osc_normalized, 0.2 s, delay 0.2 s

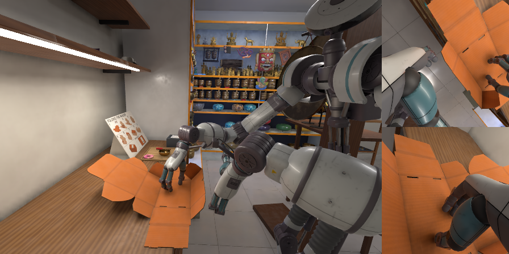R 678 17 863, 0 0 -100, 64 77 0, 49, tips 21 23 153, 30 93 154, 6 93 154. L 499 172 987, 6 -95 -30, -22 -31 93, 119, tips 22 44 130, 30 -160 130, 6 -160 132. Base. Camera 601 792 1316, 1 -98 -22, -100 -2 3

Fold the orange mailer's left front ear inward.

[0.000, 0.000, 0.000, 0.000, 0.000, 0.000, 0.15, 0.000, 0.000, 0.000, 0.000, 0.000, 0.000, 0.000, 0.000, 0.000, 0.056, -0.053, -0.100, 0.000, 0.000, 0.000, -1.00, 0.000, 0.000, 0.000, 0.000, 0.000, 0.000, 0.000, 0.000, 0.000, 0.000, 0.000, 0.000]
